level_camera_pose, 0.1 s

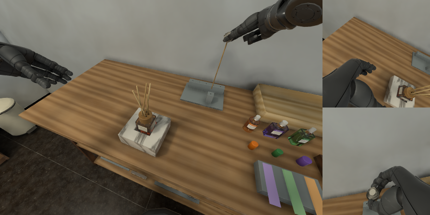R 236 141 469, -53 68 50, 69 0 72, 22, tips 16 28 125, 24 65 126, 6 63 125, -10 42 59, -22 41 53. L -265 187 280, 76 64 -7, 22 -36 -91, 96, tips 15 12 123, 21 -106 124, 4 -106 125, -13 -107 122, -28 -104 102. Base. Head -4 36. Camera 456, 1 72 69, 100 -1 0
R559535367447568550569500572022t500500500i500500500m500500500r500500500l500500500 L434547320576564493522464409096t500500500i500500500m500500500r500500500l500500500 B500500500 E500500

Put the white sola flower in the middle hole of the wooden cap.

R551528362439568541555499584007t501506499i500496499m500497499r499500500
